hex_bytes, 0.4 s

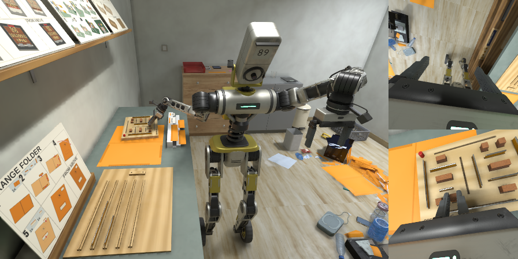R -312 696 1359, -63 77 -12, -19 1 98, 17. L 455 377 609, 0 100 0, -100 0 -9, 110. Base. Camera 1603, 1 48 88, 100 -2 0

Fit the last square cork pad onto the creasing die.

78D7F28A07E868380BFFF800800800800800800000800800800
